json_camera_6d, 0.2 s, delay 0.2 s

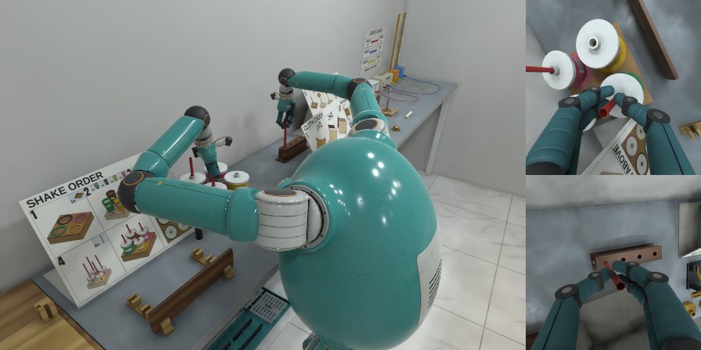R 97 -224 1569, 0 70 71, 66 -54 53, 2, tips 0 -11 146, 12 7 146, -12 9 148. L -158 -2 1158, 11 67 73, 33 67 -66, 2, tips 0 9 146, 12 -7 146, -12 -12 148. Base. Camera 722, 0 -88 -48
{"right": {"position": [0.097, -0.224, 1.569], "rotation": [-0.754, -0.468, 0.461, 0.657, -0.538, 0.528], "gripper": 0.002, "thumb": [0.000, -0.011, 0.146], "index": [0.012, 0.007, 0.146], "middle": [-0.012, 0.009, 0.148]}, "left": {"position": [-0.158, -0.002, 1.158], "rotation": [0.936, -0.321, 0.146, 0.334, 0.670, -0.663], "gripper": 0.002, "thumb": [0.000, 0.009, 0.146], "index": [0.012, -0.007, 0.146], "middle": [-0.012, -0.012, 0.148]}, "base": [0.000, 0.000, 0.000]}

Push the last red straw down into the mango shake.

{"right": {"position": [0.097, -0.224, 1.570], "rotation": [-0.754, -0.467, 0.461, 0.657, -0.538, 0.528], "gripper": 0.000, "thumb": [0.000, -0.007, 0.145], "index": [0.012, 0.007, 0.146], "middle": [-0.012, 0.005, 0.146]}, "left": {"position": [-0.158, -0.001, 1.159], "rotation": [0.935, -0.322, 0.146, 0.334, 0.669, -0.664], "gripper": 0.019, "thumb": [0.000, 0.020, 0.145], "index": [0.012, -0.018, 0.146], "middle": [-0.012, -0.021, 0.147]}, "base": [0.000, 0.000, 0.000]}
